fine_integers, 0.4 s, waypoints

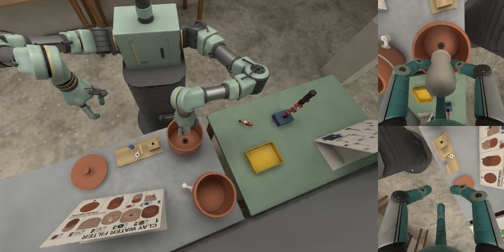R 392 -217 421, 0 4 -100, 70 -71 -3, 44, tips 0 -30 147, 26 15 147, -26 15 147. L 438 116 260, 0 0 -100, -86 -52 0, 45, tips 0 30 146, 26 -15 146, -27 -16 146. Base. Camera 746 76 1008, -38 7 -92, 13 99 3
39151,-21652,42064,-28700,-11770,-312,4388,0,-3014,14658,2588,1461,14681,-2591,1504,14687,43771,11575,26000,-27329,15393,1,4510,0,2995,14606,2634,-1539,14603,-2668,-1617,14587,0,0,0

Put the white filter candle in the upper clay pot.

39155,-21658,42055,-28691,-11766,-319,4413,0,-2978,14670,2623,1470,14690,-2616,1530,14696,43663,11907,13653,-27306,15382,149,3020,0,637,13587,-145,174,13009,117,66,13141,-3,-1,4
